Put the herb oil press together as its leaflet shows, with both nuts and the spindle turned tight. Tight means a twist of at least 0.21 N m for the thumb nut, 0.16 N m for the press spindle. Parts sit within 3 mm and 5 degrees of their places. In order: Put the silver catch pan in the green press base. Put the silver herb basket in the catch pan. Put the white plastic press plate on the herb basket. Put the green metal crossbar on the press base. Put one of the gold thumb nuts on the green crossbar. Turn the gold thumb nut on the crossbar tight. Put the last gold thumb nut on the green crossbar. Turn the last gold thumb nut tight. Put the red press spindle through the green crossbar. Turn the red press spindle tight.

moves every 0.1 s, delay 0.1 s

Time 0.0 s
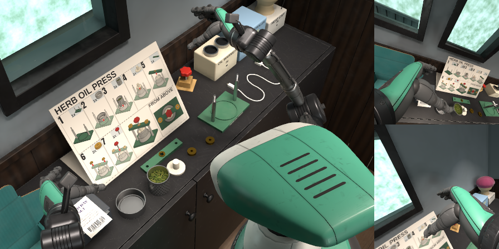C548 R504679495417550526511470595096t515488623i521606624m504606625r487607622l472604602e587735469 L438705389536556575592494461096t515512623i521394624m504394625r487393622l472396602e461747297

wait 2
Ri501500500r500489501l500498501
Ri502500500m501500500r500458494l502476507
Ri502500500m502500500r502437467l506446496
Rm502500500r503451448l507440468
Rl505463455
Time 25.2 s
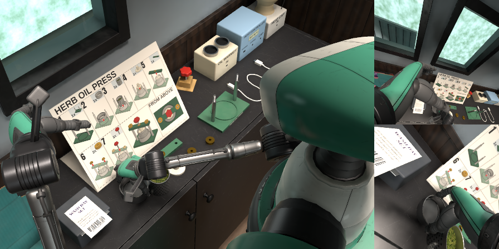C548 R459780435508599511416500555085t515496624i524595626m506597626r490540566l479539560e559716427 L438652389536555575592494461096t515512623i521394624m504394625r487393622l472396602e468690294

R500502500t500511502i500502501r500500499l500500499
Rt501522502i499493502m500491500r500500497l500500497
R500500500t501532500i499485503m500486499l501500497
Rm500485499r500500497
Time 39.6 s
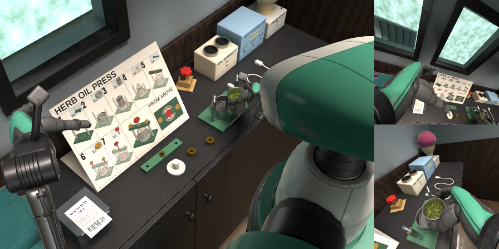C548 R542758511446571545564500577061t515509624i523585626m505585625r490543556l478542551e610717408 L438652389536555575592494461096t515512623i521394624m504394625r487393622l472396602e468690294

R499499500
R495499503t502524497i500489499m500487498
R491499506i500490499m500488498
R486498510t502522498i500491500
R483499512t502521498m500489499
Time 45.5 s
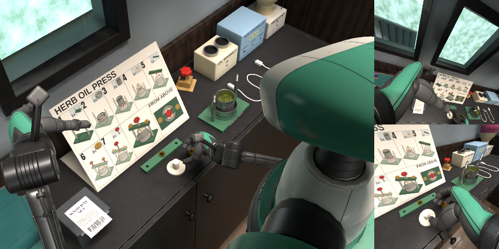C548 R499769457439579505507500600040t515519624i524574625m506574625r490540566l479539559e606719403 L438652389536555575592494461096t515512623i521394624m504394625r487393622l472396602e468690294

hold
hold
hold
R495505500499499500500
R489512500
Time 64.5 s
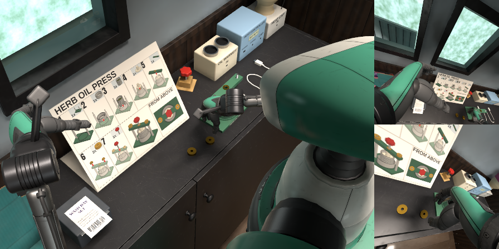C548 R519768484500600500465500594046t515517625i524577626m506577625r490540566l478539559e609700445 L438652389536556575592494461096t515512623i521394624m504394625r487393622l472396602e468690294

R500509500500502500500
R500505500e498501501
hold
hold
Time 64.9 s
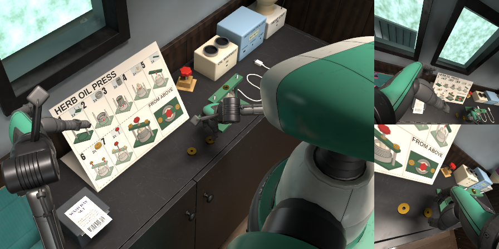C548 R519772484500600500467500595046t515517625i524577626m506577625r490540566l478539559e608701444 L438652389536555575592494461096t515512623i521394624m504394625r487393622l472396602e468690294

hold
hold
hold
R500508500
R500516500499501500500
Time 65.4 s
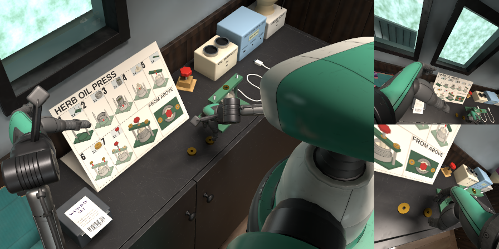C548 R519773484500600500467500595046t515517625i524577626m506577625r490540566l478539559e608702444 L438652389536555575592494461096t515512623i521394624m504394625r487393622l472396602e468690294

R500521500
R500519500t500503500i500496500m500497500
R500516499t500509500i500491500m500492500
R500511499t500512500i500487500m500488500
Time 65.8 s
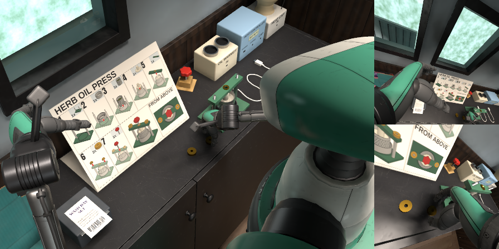C548 R519781484500600499468501595039t515520625i524573626m506574625r490540566l478539559e605705442 L438652389536555575592494461096t515512623i521394624m504394625r487393622l472396602e468690294

R500506500t500503500i500498500m500499500
R500503500t500508498i500496499m500496499r500500498l501500499
Rt501513497i499494498m500495498r500500497l501500497
Rt501516496i499491498m500491498r500500497
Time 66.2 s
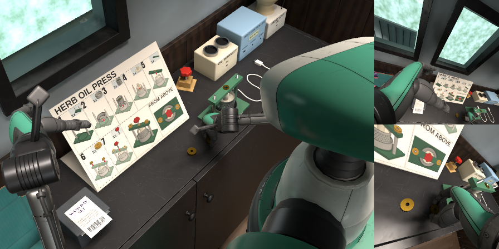C548 R519783484500600500468500595024t515528624i524567625m506568625r490540564l479539558e605706441 L438652389536555575592494461096t515512623i521394624m504394625r487393622l472396602e468690294

Ri499492498r500500497l501500497
Ri499492498r500500497
Rt501514496r500500497l500500498
Rr500500497l500500498
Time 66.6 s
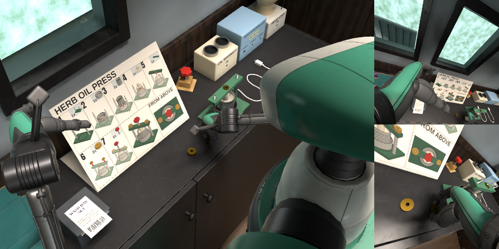C548 R519783484500600500468500595023t516529624i524566625m506567625r490540561l479540555e605706441 L438652389536555575592494461096t515512623i521394624m504394625r487393622l472396602e468690294

R500499500l500500498
R500491499500499500500r500501497l500501498
R499481498500497500500
R495472494500493500500
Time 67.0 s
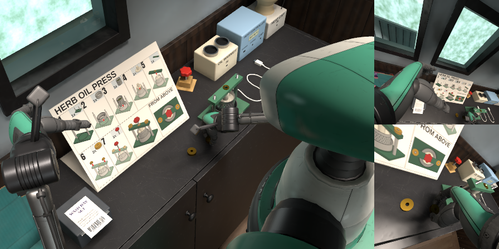C548 R518780484500600500466500594023t516529624i524566625m506567625r490540558l478540552e606704442 L438652389536555575592494461096t515512623i521394624m504394625r487393622l472396602e468690294

R491467489500488500500m499493497r500501499l500501499e509482515
R488463485500485500500e509478518
R487461483500483500500
R487461482500482500500r500501499
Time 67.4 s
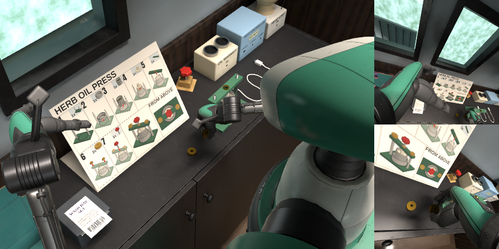C548 R514765478500600500449500586022t516529624i524566625m506566625r490541557l478541551e610696448 L438652389536555575592494461096t515512623i521394624m504394625r487393622l472396602e468690294

R487460482500481501500
R487460481500481500500
R487460482500482500500
R487461482499482500500e498470519
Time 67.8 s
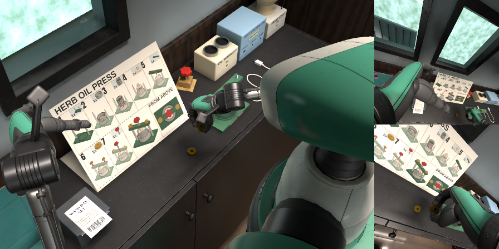C548 R509749470500600501428500570022t516529624i524566625m505566625r490542556l478541551e611686455 L438652389536555575592494461096t515512623i521394624m504394625r487393622l472396602e468690294

R487460482499482500500
R486460482499482500500
R487461482500482501500
R488463484500483501500
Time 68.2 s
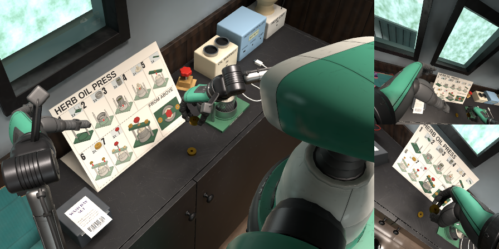C548 R504733463500600500413500549022t516529624i524566625m505566625r490542556l478541551e610674462 L438652389536555575592494461096t515512623i521394624m504394625r487393622l472396602e468690294

R490468486499486500500
R492476490499490500500
R495485493500493500500
R497493497t500514496m501494498r499501500
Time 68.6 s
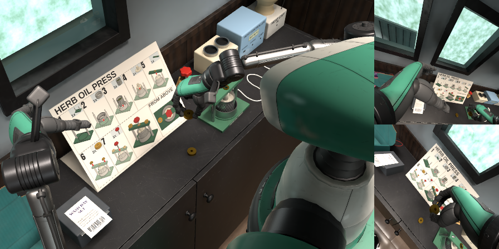C548 R501723458500600500406500534022t516529624i524566625m505566625r490542556l478541551e607668465 L438652389536555575592494461096t515512623i521394624m504394625r487393622l472396602e468690294

R499497499
R500499500499500500500
hold
hold
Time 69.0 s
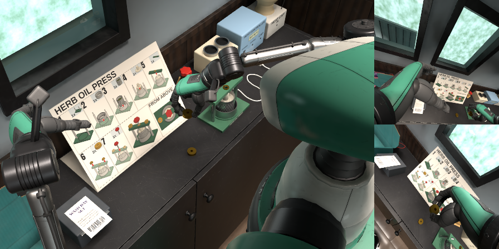C548 R500723458500600499406500533023t515529624i524566625m507567625r489543556l478541551e607667465 L438652389536555575592494461096t515512623i521394624m504394625r487393622l472396602e468690294

hold
B499497502
B497491505
B495484509
B494478512
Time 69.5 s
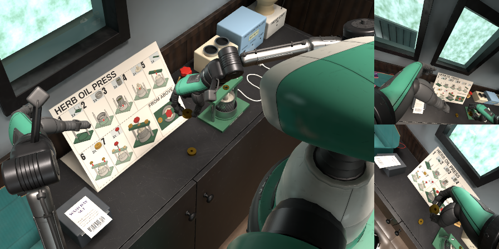C548 R500723458500600500405501532023t515529624i524566625m507567625r489543556l478541551e608667468 L439653389536555575592493461096t515512623i521394624m504394625r487393622l472396602e471690295

B492472515
B490466518
B489461521
B488458523
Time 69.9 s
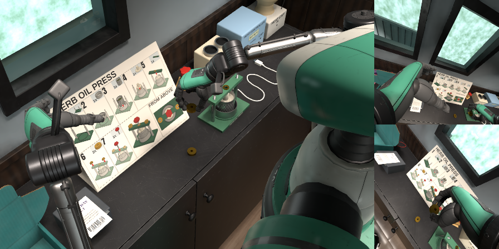C548 R504723466500600500404500528023t515529624i524566625m507567625r489543556l478541551e611667481 L446653394532555577594493466096t515512623i521394624m504394625r487393622l472396602e483690301

B487455525
B487453526
B487451527
B487451527
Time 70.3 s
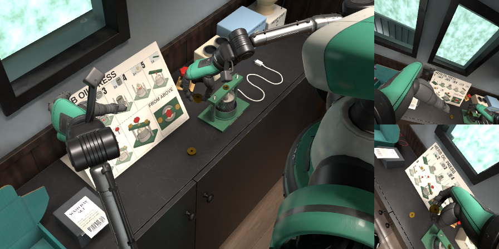C548 R509723476500600500402500521023t515529624i524566625m507567625r489543556l478541551e614667500 L456652400526555579596494472096t515512623i521394624m504394625r487393622l472396602e500690311

B486452526
B487454525
B488457524
B489460522
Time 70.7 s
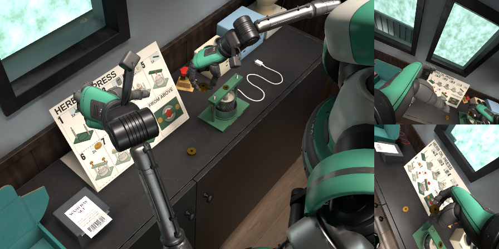C548 R513723488500600499401500514023t515529624i524566625m507567625r489543556l478541551e616667518 L466652408520556581598494480096t515512623i521394624m504394625r487393622l472396602e516690322

B490465519
B491470516
B493476513
B495482510
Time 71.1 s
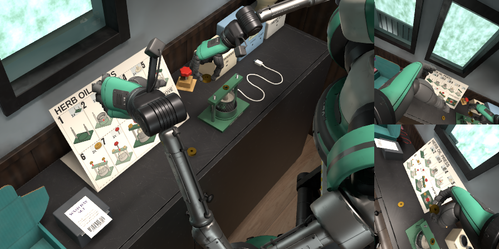C548 R516723496500600499400500509023t515529624i524566625m507567625r489543556l478541551e617667531 L473652415516556582599494485096t515512623i521394624m504394625r487393622l472396602e526690330

B497489507
B498495503
hold
hold
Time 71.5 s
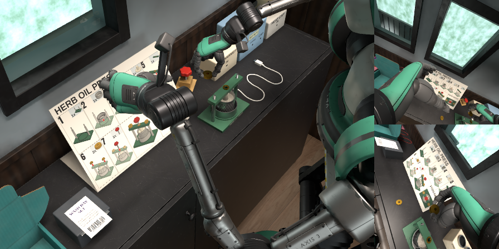C548 R516723499500600499400500507023t515529624i524566625m507567625r489543556l478541551e617667534 L474652416515556582599494486096t515512623i521394624m504394625r487393622l472396602e528690332

hold
hold
hold
R502500503500496500500
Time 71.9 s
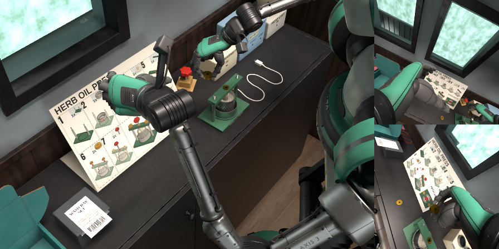C548 R516723498500600500400500507023t515529624i524566625m507567625r489543556l478541551e617667534 L474652416515555582599494486096t515512623i521394624m504394625r487393622l472396602e528690331

R503499504500491500500
R505500505500486500500
R507499506500483500500
R508500508500481500500t502514496
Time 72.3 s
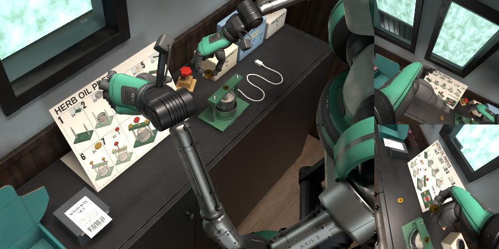C548 R517723500501600500400501493023t515529624i524566625m507567625r489543556l478541551e621667533 L474652416515555582599494486096t515512623i521394624m504394625r487393622l472396602e528690332

R508500509500480501500
R507500509500480501500
R506501508500480500500
R505502506500480500500
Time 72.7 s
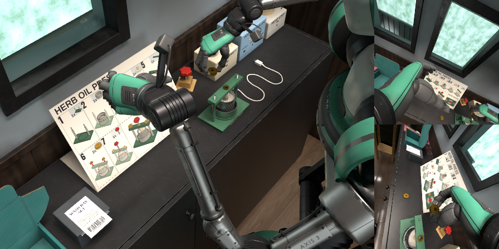C548 R520723503500600499406500466023t516529624i524566625m507567625r489543556l478541551e624670532 L474652416515555582599494486096t515512623i521394624m504394625r487393622l472396602e528690332

R504504504500480500500
R503506503500480500500
R502508502500480500500
R501509501500480500500e484479508
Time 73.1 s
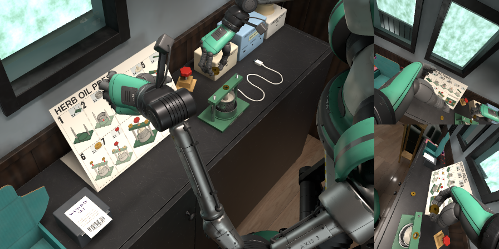C548 R522725505500600499419500441023t516529624i524566625m507567625r489543556l478541551e621668533 L474652416515555582599494486096t515512623i521394624m504394625r487393622l472396602e528690332

R500510500500480500500e482483507
R500510501500480500500e484501502
R500510500500480501500e487521497
R500511499500480501500e487529494
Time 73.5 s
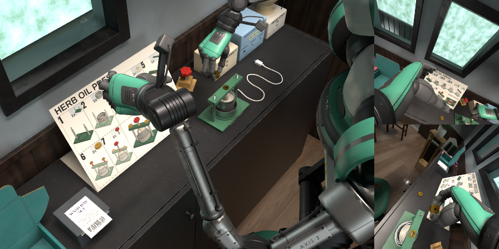C548 R522729506501600499439500420023t516529624i524566625m507567625r489543556l478541551e615667534 L474652416515555582599493486096t515512623i521394624m504394625r487393622l472396602e528690332

R500512498500480500500
R500510499500480500500
R500511499500480500500
R500511499500480500500
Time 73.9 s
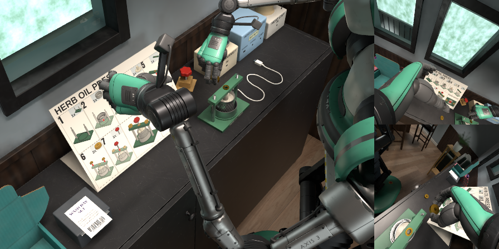C548 R522734505500600499464499407023t516529624i524566625m507567625r489543556l478541551e609679531 L474652416515556582599494486096t515512623i521394624m504394625r487393622l472396602e528690332

R500511499501480500500
R500510499501480500500
R500510500500480500500
R500510500500481500500
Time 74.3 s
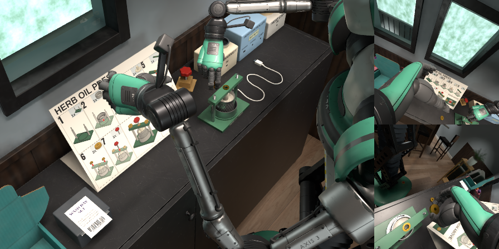C548 R522738505500600500492500400023t516529624i524566625m507567625r489543556l478541551e601685528 L474652416515556582599494486096t515512623i521394624m504394625r487393622l472396602e528690331

R500511500500481500500
R500511499500480500500
R500511499500480500500
R500509499500482500500
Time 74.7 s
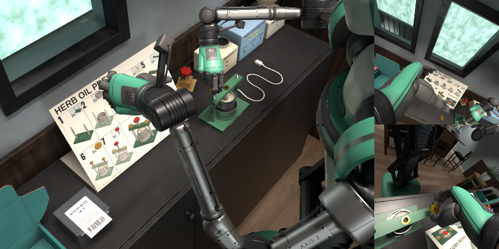C548 R522743505500600499520499402023t516529624i524566625m507567625r489543556l478541551e594689525 L474652416515556582599494486096t515512623i521394624m504394625r487393622l472396602e528690332

R500508500500484500500
R501506500501488500500
R501504500501492500500
hold
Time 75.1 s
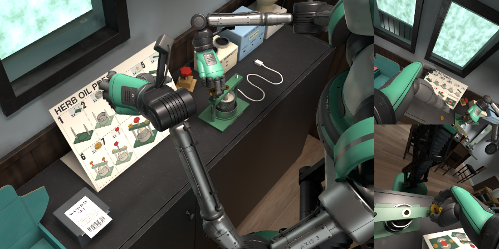C548 R522746505501600500540499408023t516529624i524566625m507567625r489543556l478541551e590690523 L474652416515555582599494486096t515512623i521394624m504394625r487393622l472396602e528690332

R500501500500498500500
hold
hold
hold
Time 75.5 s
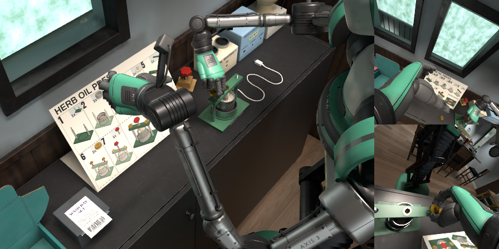C548 R522747505500600500543499409023t516529624i524566625m507567625r489543556l478541551e589690523 L474652416515555582599494486096t515512623i521394624m504394625r487393622l472396602e528690332

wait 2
R502502502
R503505504
R502508503501500501500
R501508501
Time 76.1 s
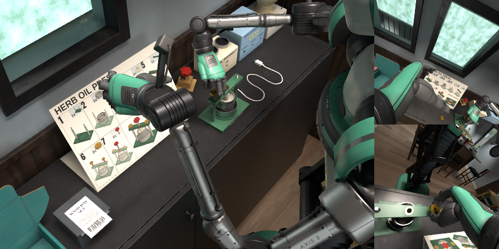C548 R523749506500600500542500409023t516529624i524566625m507567625r489543556l478541551e590690523 L474652416515555582599494486096t515512623i521394624m504394625r487393622l472396602e528690332

R500506500t500514496m499493497
R500505500
R500503500
R500502500
